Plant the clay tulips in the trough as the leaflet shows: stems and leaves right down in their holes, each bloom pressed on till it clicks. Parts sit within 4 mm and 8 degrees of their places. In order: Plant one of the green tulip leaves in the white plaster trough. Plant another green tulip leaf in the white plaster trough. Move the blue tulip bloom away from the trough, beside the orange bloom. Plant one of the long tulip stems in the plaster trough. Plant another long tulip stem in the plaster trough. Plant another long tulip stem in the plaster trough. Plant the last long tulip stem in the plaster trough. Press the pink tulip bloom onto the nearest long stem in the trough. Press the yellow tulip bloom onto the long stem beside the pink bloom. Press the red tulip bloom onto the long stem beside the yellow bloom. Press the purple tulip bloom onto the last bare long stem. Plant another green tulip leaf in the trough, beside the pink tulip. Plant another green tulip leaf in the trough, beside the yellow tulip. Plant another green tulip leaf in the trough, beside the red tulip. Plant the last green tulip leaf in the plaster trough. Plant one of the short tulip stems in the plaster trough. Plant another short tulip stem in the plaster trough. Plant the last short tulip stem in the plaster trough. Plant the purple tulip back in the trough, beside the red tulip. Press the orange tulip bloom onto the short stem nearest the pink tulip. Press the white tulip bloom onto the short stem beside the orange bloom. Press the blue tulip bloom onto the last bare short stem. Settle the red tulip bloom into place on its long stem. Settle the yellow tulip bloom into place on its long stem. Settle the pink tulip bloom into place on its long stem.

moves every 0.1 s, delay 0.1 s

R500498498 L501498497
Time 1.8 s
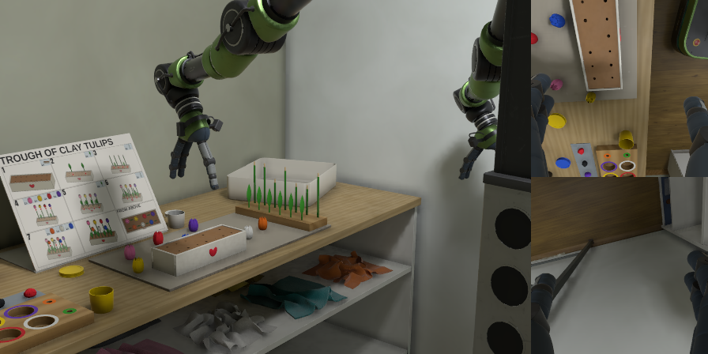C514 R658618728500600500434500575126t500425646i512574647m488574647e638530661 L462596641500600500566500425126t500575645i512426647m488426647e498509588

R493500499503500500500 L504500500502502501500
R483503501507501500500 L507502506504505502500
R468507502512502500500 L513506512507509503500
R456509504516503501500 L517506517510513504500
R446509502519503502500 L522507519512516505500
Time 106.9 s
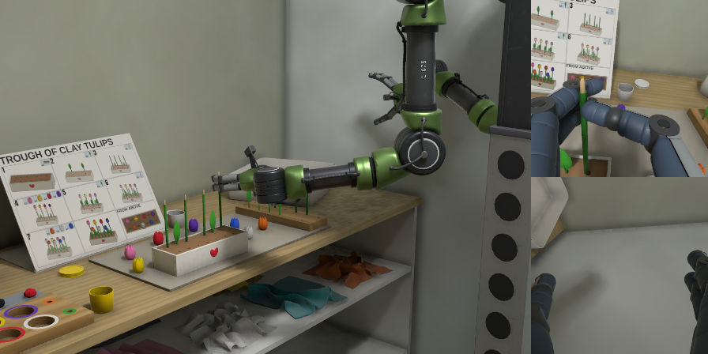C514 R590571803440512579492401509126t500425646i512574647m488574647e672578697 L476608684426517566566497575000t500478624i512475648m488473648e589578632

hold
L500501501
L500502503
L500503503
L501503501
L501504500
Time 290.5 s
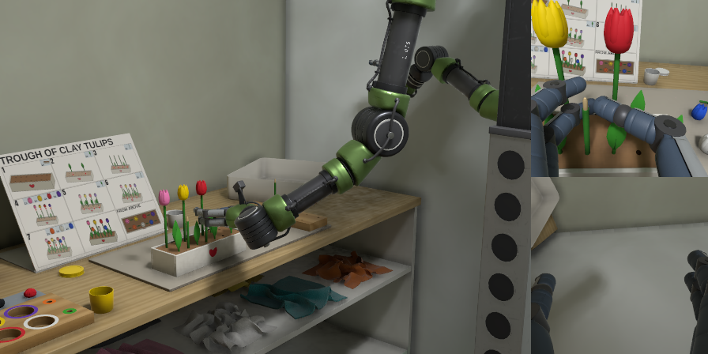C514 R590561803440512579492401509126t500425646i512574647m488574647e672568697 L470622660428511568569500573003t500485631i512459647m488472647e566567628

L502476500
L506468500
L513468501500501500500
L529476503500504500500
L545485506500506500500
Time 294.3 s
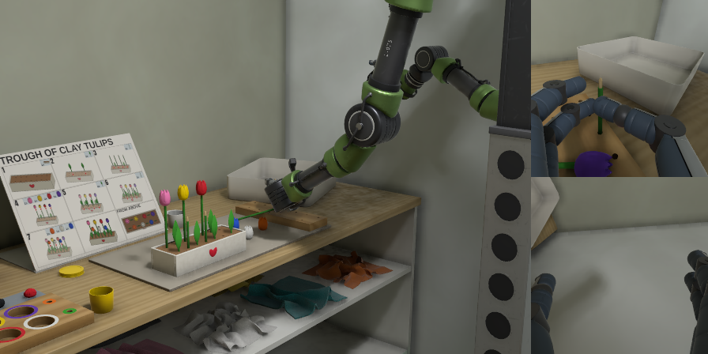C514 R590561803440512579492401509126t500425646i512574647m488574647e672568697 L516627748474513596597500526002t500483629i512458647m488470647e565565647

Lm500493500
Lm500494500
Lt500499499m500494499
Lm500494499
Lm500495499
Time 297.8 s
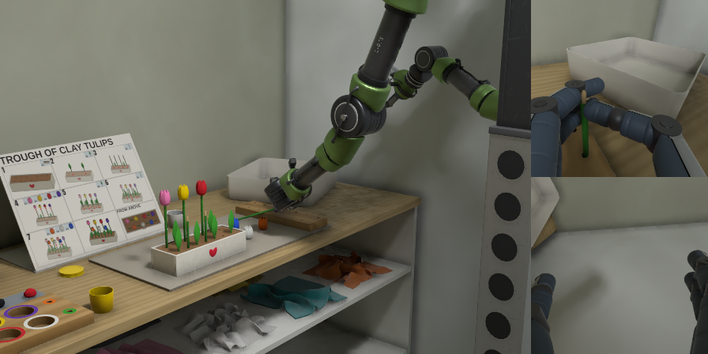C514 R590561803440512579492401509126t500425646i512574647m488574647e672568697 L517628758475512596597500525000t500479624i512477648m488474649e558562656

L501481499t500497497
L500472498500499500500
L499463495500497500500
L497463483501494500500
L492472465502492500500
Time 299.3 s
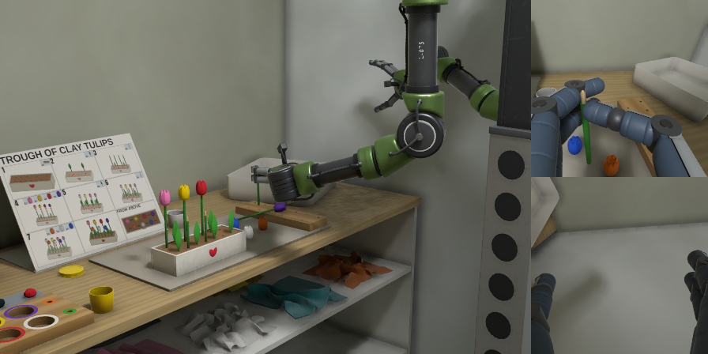C514 R590561803440512579492401509126t500425646i512574647m488574647e672568697 L501608705449511585586497552000t500479623i512477648m488475648e591568630

L482494439501491500500
L482493439501491500500
L482493438501490500500
L482493438501491499500
L478497447501490499500
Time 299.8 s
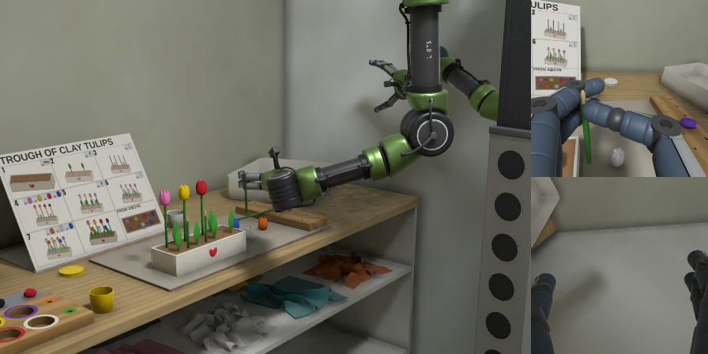C514 R590561803440512579492401509126t500425646i512574647m488574647e672568697 L492605678438510578578496562000t500479623i512477648m488475648e593568634

L470502462502490499500
L467511481501490500500
L470518499501492500500
L479522508500494500500
L488524508
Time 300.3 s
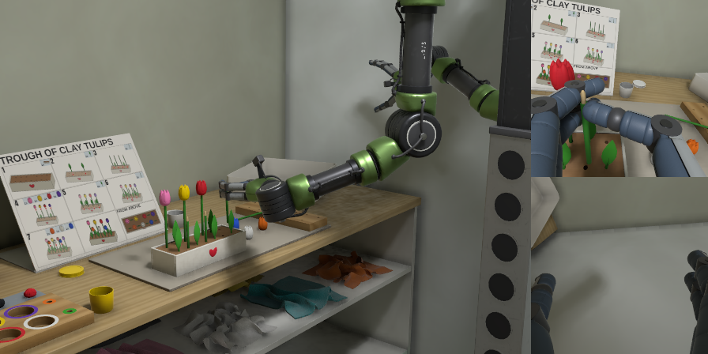C514 R590561803440512579492401509126t500425646i512574647m488574647e672568697 L480610670429509570570494572000t500479623i512477648m488475648e584568633

L495519504
L499511501
hold
hold
hold
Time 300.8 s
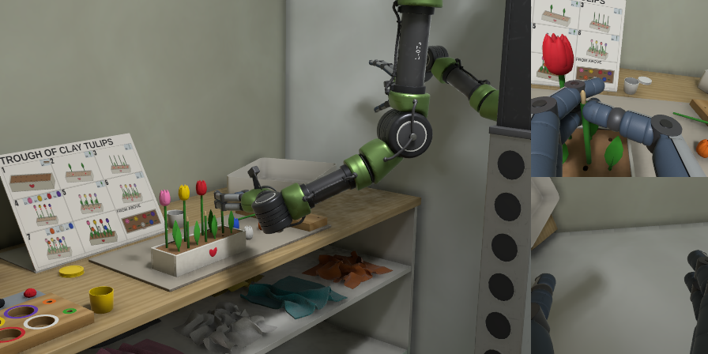C514 R590561803440512579492401509126t500425646i512574647m488574647e672568697 L478615671428509569569495573000t500479623i512477648m488475648e580568632

L501500498
L501502495
L501503495
L501503497
L501504499
L501505499
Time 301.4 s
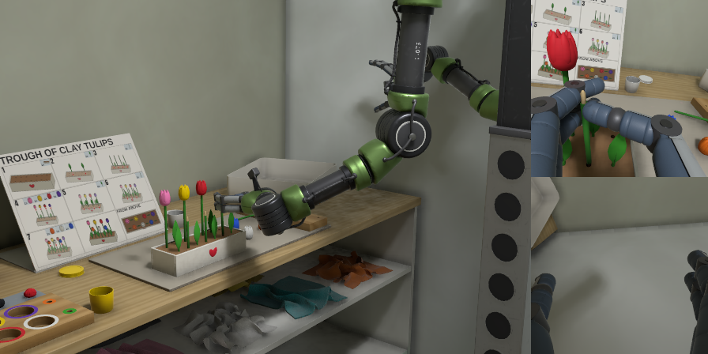C514 R590561803440512579492401509126t500425646i512574647m488574647e672568697 L478616670428509569569495573000t500479623i512477648m488475648e580568632

hold
hold
hold
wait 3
L502499500
hold
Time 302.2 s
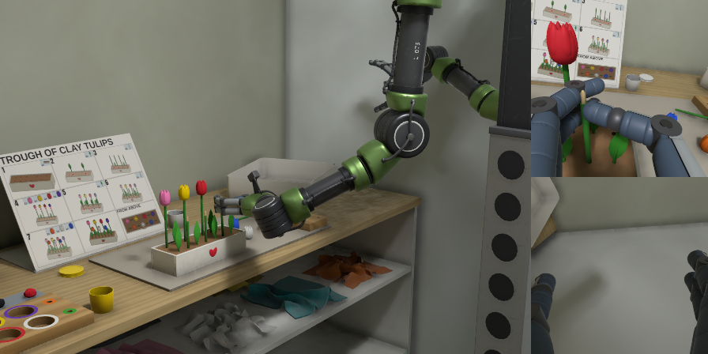C514 R590561803440512579492401509126t500425646i512574647m488574647e672568697 L478618670428509569569495573000t500479623i512477648m488475648e579568632

hold
hold
L503502500499500502500
L504504501498500503500
L504505502497500503500
L503505502497500503500
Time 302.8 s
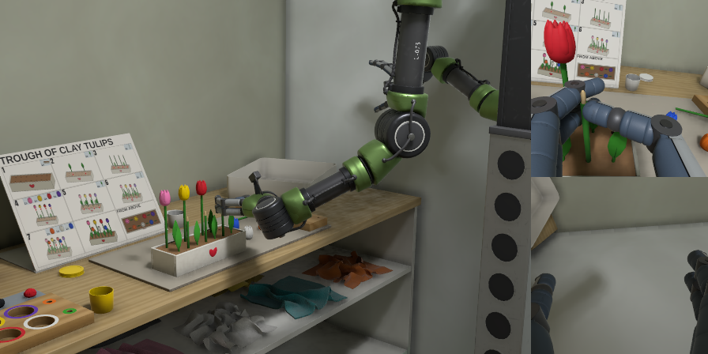C514 R590561803440512579492401509126t500425646i512574647m488574647e672568697 L479619671428509569569497573000t500479623i512477648m488475648e579568632

L502506501
L502506501
L501505500
L501504500
L501503499
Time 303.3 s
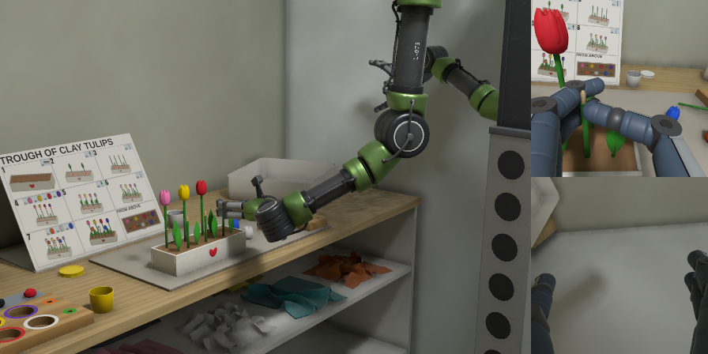C514 R590561803440512579492401509126t500425646i512574647m488574647e672568697 L480621671428509568569500573000t500479623i512477648m488474648e578568632

hold
hold
hold
Lt500507507i500494500m500501500
Lt500508508i500493501m500501500
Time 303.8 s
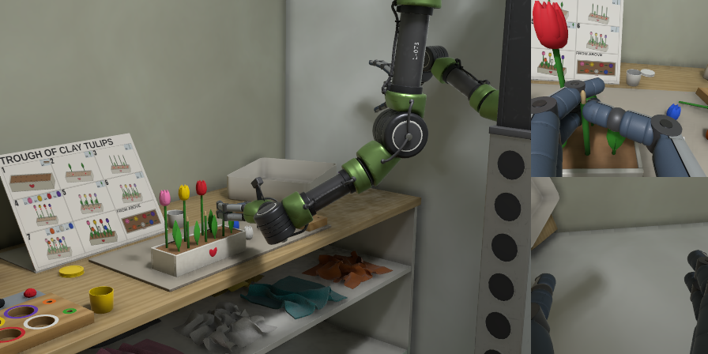C514 R590561803440512579492401509126t500425646i512574647m488574647e672568697 L480622671428509568569500573000t500479623i512477648m488474648e578568632

Lt500508508i500492501
Lt500509507i500492501
Lt500504503i500494500m500500499
Lt500500501i500494500m500499500
Lt500497498i500495499m500499500
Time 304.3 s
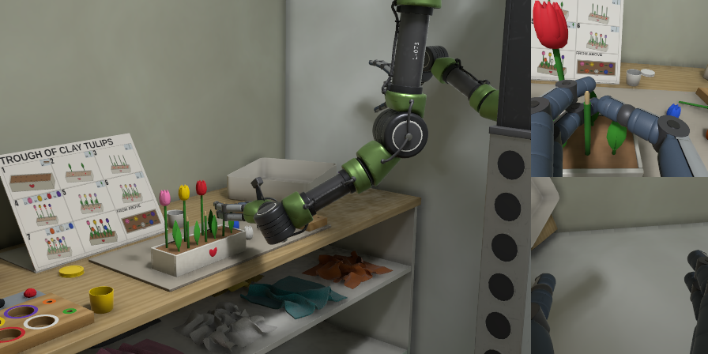C514 R590561803440512579492401509126t500425646i512574647m488574647e672568697 L480622671428509568569500573001t500490633i512467649m488475648e578568632

Li500495499
hold
Lt500499499i500497499m500499499
Li500498499
Li500498499m500498499
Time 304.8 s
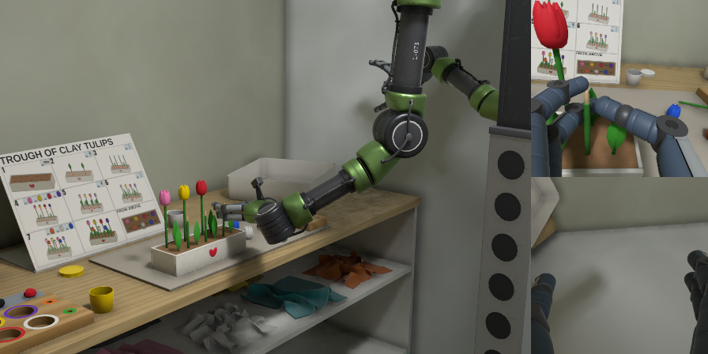C514 R590561803440512579492401509126t500425646i512574647m488574647e672568697 L480622671428509568569500573002t500487631i512461648m488474648e578568632

hold
hold
L501487500
L501475500
L501468500
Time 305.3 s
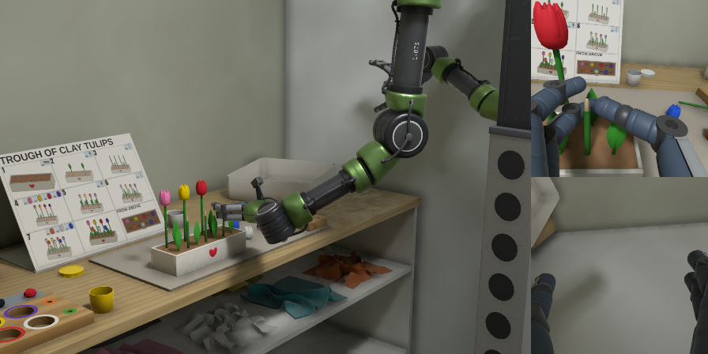C514 R590561803440512579492401509126t500425646i512574647m488574647e672568697 L479621671428509568569500573004t500487631i512459647m488472647e579568632

L502469499
L502478499
hold
hold
L500499500
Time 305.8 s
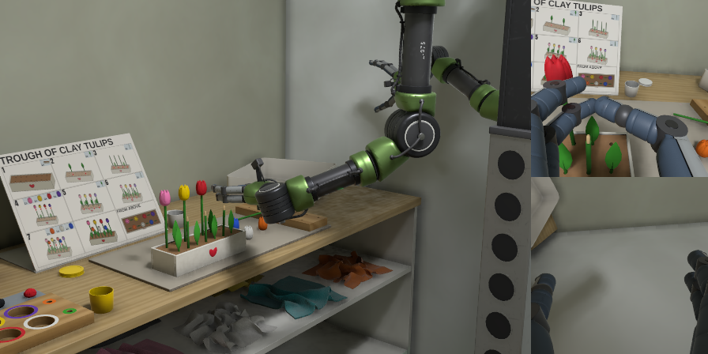C514 R590561803440512579492401509126t500425646i512574647m488574647e672568697 L480611671428509568569500573004t500487631i512459647m488472647e585568633

hold
hold
hold
L503500503497503501500t500516509i500516500m500503500
L505502508493505503500t500538515i500512500m500499500
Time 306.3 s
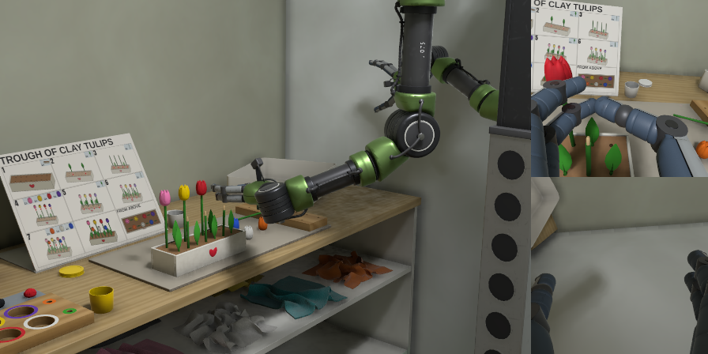C514 R590561803440512579492401509126t500425646i512574647m488574647e672568697 L480611672428509569569501572005t500488632i512461647m488473647e585568633

L507503513489509504500t500536513
L509504517487511505500t500530507
L511504520485513505500
L511505521484514506500
L511505521483515506500m500500499
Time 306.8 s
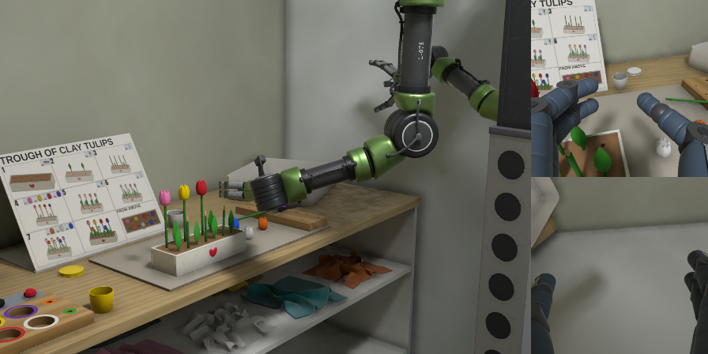C514 R590561803440512579492401509126t500425646i512574647m488574647e672568697 L484613680439519577579519558040t500528645i512471647m488472647e584568633

L511505521483515506500
L511504522483515505500t500501500
L511504522483514505500
L511504522484514506500
L512505522484514506500
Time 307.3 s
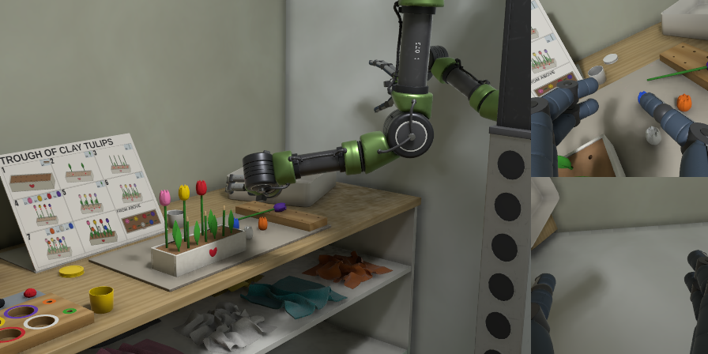C514 R590561803440512579492401509126t500425646i512574647m488574647e672568697 L488616689454535582587538532041t500530645i512471647m488472646e582568632

L512505523483515506500
L512505523483515505500
L511504523483514505500
L511504523484514506500
L511504523484514506500
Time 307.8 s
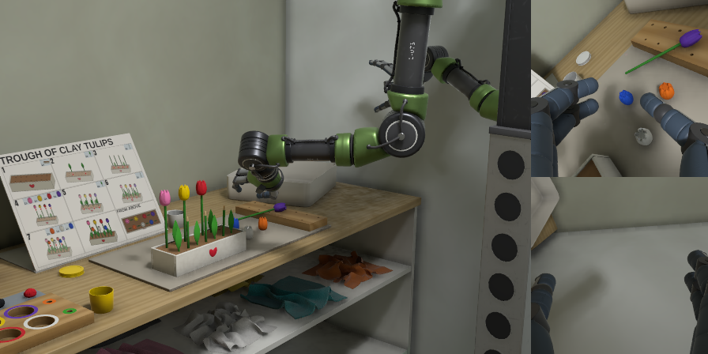C514 R590561803440512579492401509126t500425646i512574647m488574647e672568697 L493618699467550580587549505041t500530645i512471647m488472646e579568633

L512505523484514506500
L511504523483514506500
L511504523483515506500
L511504523483515505500
L512505523483514505500
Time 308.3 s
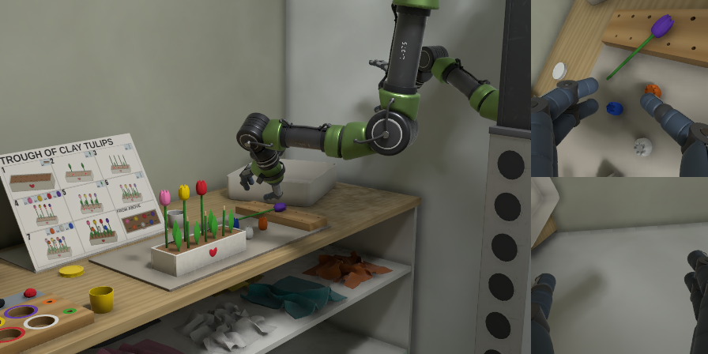C514 R590561803440512579492401509126t500425646i512574647m488574647e672568697 L498621710479568570579554470041t500530645i512471647m488472646e573568637

L512505523484514505500
L512505523484514506500
L512504524484514506500
L512504524483514506500
L512505524483514506500
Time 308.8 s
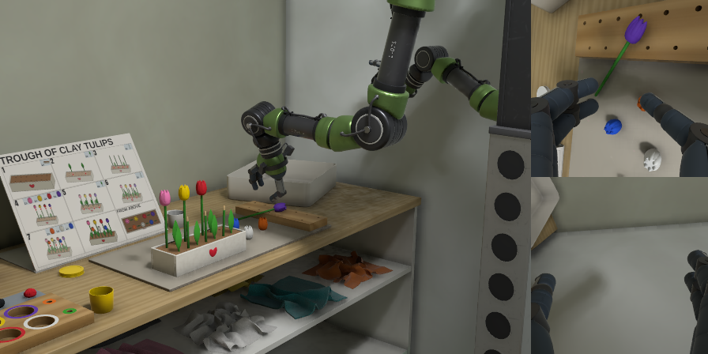C514 R590561803440512579492401509126t500425646i512574647m488574647e672568697 L504624720486583555565549442041t500530645i512471647m488472646e567566645

L512505524483515506500
L512505524483515505500
L512505524484514505500
L512505523484514505500
L512505523484514506500
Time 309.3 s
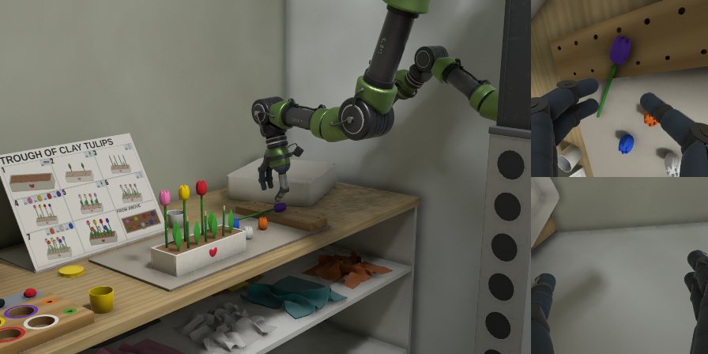C514 R590561803440512579492401509126t500425646i512574647m488574647e672568697 L508627729488592537548538421041t500530645i512471647m488472646e562563655

L512505523484514506500
L512505522485513506500
L510504518487511504500
L508502513490508503500
L504501507494505502500
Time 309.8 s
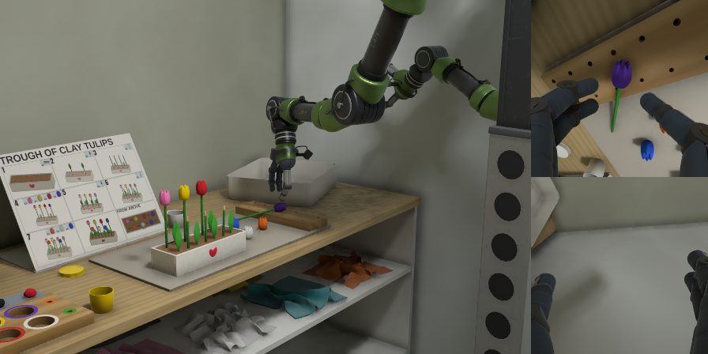C514 R590561803440512579492401509126t500425646i512574647m488574647e672568697 L513630739486598517528520406041t500530645i512471647m488472646e559556672

hold
hold
L501499499
hold
hold
L500507499
